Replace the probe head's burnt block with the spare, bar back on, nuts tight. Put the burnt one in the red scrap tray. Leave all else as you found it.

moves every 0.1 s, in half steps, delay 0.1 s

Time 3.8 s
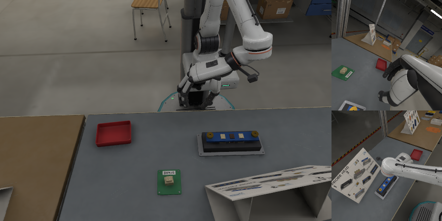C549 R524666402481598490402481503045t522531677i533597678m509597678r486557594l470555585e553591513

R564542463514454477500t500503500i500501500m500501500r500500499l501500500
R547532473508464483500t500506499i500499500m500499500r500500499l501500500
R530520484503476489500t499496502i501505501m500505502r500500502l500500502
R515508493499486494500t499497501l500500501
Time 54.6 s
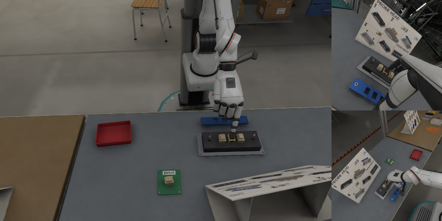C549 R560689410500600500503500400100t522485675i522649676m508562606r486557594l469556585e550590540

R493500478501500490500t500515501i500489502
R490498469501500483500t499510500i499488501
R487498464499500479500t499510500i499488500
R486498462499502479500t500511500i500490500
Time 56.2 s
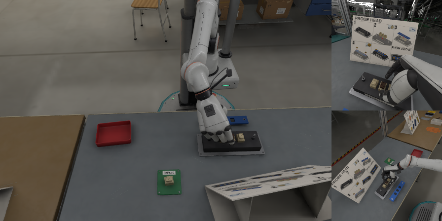C549 R557695388547588501502500400027t521532677i522600678m509562605r486557594l470556585e545593509

Rt500499500m500500501
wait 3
R504508502
R508516505
R508518505
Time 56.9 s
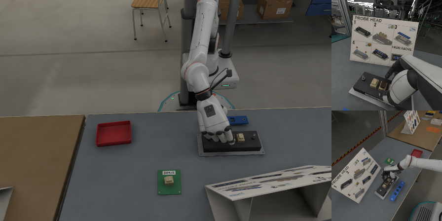C549 R558697388547588501502500400027t521533676i522600678m509562606r486557593l470556585e545593509

R507512503
R504506502
hold
R499498503
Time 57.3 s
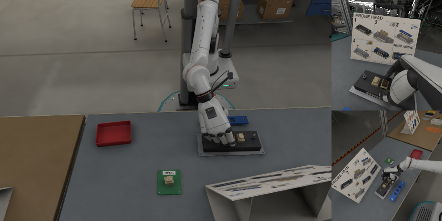C549 R559699389547588501502500400027t521533676i522600678m509562606r486557593l470556585e545593508

hold
Rt500502500i499499500
Rt500504500i499497500
Rt500504500
Rt500504500i500496500
Rt500503500i500496500
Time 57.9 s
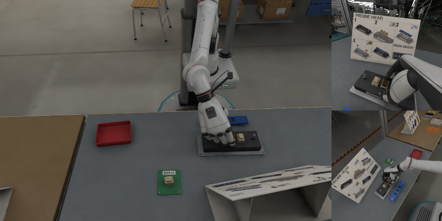C549 R559699389547588501502500400023t521536676i521598678m509562606r486557593l470556585e545593508

Rt500503500i500496500
Rt500503500i500496500
Rt500503500i500496500
Rt500503500i500496500
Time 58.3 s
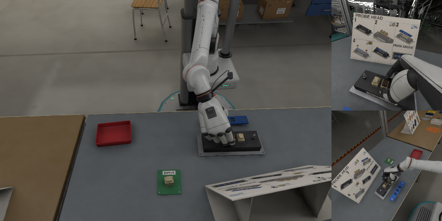C549 R559699389547588501502500400017t522540676i522594678m509562606r486557593l470556585e545593508

Rt500504500i500496500
Rt500503499i500497499m500500499l500500499
Rt500507498i501492498m500500496r500500496l500500497
Rt501511497i502488497m500499495l501500496
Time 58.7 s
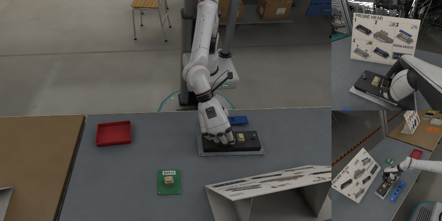C549 R559699389547588501502500400014t522542677i522592678m509562606r486557593l470556584e545593508

R499490503m500500495r500500496l501501496
R499480503t501512497i501489497m500500495r500500496l501501496
R500468500m500500495r499500496l501501497
R497462502m500500496r499501496l500501497
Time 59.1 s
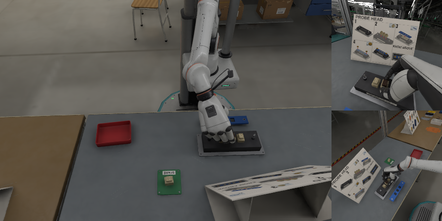C549 R559697389547588501502500400013t522542676i522590678m509562598r486557587l470557579e545593509

R482456504500504500500m500500496r500501496l500501497
R460454508501508502500m500500496r500501496l500501497
R434468511502514503500m500500496r500501496l500501497
R409486512502518503500
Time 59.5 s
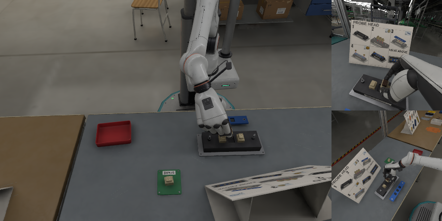C549 R555689389546589499499500400013t522542676i522590678m509562593r486558583l470558575e546591514

R401498515502518503500m500501497r499502498l500501498
R397500517500520504500
R399498516500522504500m500502499r499502499
R399498516500524504500
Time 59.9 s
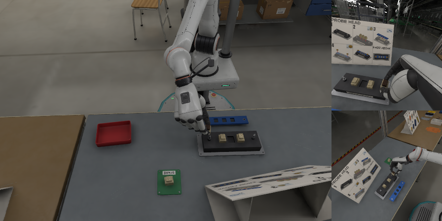C549 R531687392544590492482500402013t522542676i521590678m510563589r486560580l469559572e544591517

R399500516501526506500
R400500518503526505500
R401500515502526503500
R399500516499528503500
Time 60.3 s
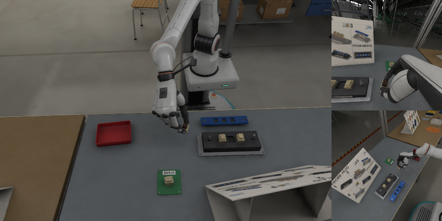C549 R509687395540591485463501407014t522542676i521590678m510564589r485561579l469559572e543591518

R402500516499528503500
R399500516499528503500
R399502516499528503500
R401500515499528503500
